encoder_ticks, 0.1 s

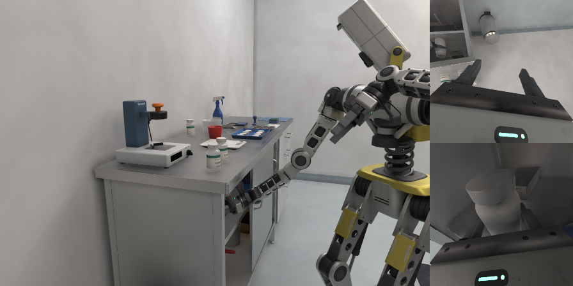R joints 19 15 39 25 -54 37 -142, 511 -481 645, 95 -18 -24, -18 -98 1, 70. L joints 100 51 -77 141 -114 85 -142, 397 113 1099, 67 -21 -71, 64 65 41, 83. Torso joints 410. Camera 1023 721 1257, -39 -90 -21, -92 40 -2
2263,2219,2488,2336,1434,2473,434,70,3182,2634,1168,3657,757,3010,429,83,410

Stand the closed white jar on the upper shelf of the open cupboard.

2263,2220,2488,2331,1434,2477,433,56,3181,2634,1168,3657,757,3010,429,83,411
